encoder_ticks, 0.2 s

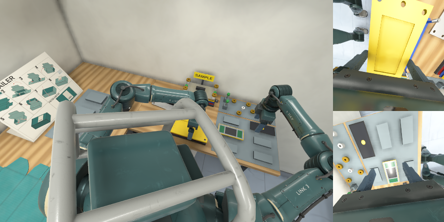R joints 100 55 -99 73 -85 92 -66, 534 -398 997, 0 -2 -100, -100 9 0, 75. L joints 102 -4 -105 73 -74 79 -22, 453 -91 962, 0 0 -100, 99 -10 0, 108. Torso joints 392. Base. Camera -26 -53 1654, 62 13 -77, 23 -97 2
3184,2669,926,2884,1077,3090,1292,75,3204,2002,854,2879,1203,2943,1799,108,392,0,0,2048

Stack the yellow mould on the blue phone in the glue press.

3184,2669,926,2884,1077,3090,1292,75,3196,1971,856,2836,1202,2946,1790,99,392,0,0,2048
